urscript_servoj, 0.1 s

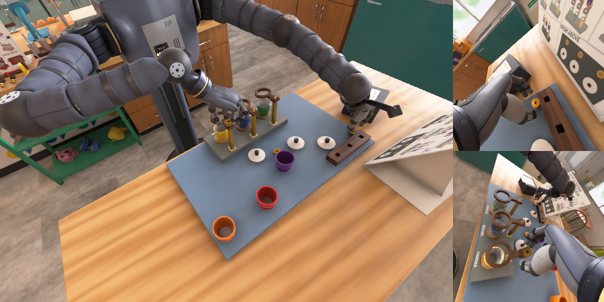R joints 91 37 -87 114 80 -58 20, 477 -20 167, 0 -1 -100, 51 86 -1, 37, tips 15 21 124, 24 72 125, 6 73 125, -10 40 61, -22 40 55. L joints 79 18 -82 36 45 -95 107, 699 343 53, 0 1 -100, 0 -100 -1, 36, tips 15 -21 124, 24 -72 125, 6 -72 126, -10 -40 66, -21 -39 60. Torso joints 702. Base. Camera 860 -269 589, -54 32 -78, 61 78 -10
servoj([1.5895, 0.6541, -1.5229, 1.9815, 1.4020, -1.0184, 0.3477]) # right
rq_move(158) # right
set_thumb([0.015, 0.021, 0.124]) # right
set_index([0.024, 0.072, 0.125]) # right
set_middle([0.006, 0.073, 0.125]) # right
set_ring([-0.010, 0.040, 0.061]) # right
set_little([-0.022, 0.040, 0.055]) # right
servoj([1.3780, 0.3227, -1.4360, 0.6296, 0.7838, -1.6653, 1.8729]) # left
rq_move(161) # left
set_thumb([0.015, -0.021, 0.124]) # left
set_index([0.024, -0.072, 0.125]) # left
set_middle([0.006, -0.072, 0.126]) # left
set_ring([-0.010, -0.040, 0.066]) # left
set_little([-0.021, -0.039, 0.060]) # left
set_torso([0.702])
set_base([0.000, 0.000, 0.0000])

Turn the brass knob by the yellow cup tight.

servoj([1.5422, 0.6340, -1.4740, 1.8398, 1.7113, -1.0289, -0.2329]) # right
rq_move(157) # right
set_thumb([0.015, 0.020, 0.124]) # right
set_ring([-0.010, 0.040, 0.063]) # right
set_little([-0.021, 0.039, 0.058]) # right
servoj([1.3761, 0.3216, -1.4360, 0.6260, 0.7833, -1.6620, 1.8728]) # left
rq_move(162) # left
set_ring([-0.010, -0.040, 0.067]) # left
set_torso([0.703])
set_base([0.000, 0.000, 0.0002])
